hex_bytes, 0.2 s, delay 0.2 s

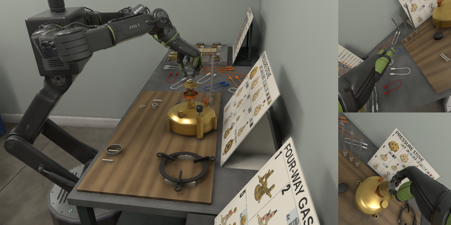R 55 370 1009, 0 100 0, 100 0 -2, 16, tips 16 32 124, 24 64 126, 7 61 124, -10 43 55, -22 42 51. L -64 416 1437, -4 100 1, -98 -4 19, 30, tips 55 -104 74, 27 -144 97, 5 -153 102, -18 -145 97, -40 -123 85. Base. Camera 601, -3 46 89, 100 5 0

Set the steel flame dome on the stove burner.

800800800800800800FDA800800800800800800800800800800800800800800800800800800800800800B12800800800800800800800800800800800800800800800800800800
